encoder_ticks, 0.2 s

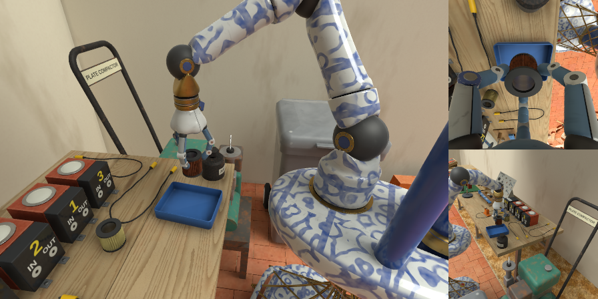R joints 29 32 68 111 -34 61 -115, 435 163 164, 0 0 -100, -98 21 0, 51, tips 0 -33 147, 29 17 147, -30 17 147. Torso joints 558. Base. Camera 68 571 536, 45 -71 -54, -84 -54 1
2381,2410,2818,3308,1662,2740,743,51,0,-33,147,29,17,147,-30,17,147,558,0,0,2048

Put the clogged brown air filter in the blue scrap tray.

2290,2453,2762,3320,1616,2690,816,37,0,-25,145,16,10,142,-16,10,143,558,0,0,2048
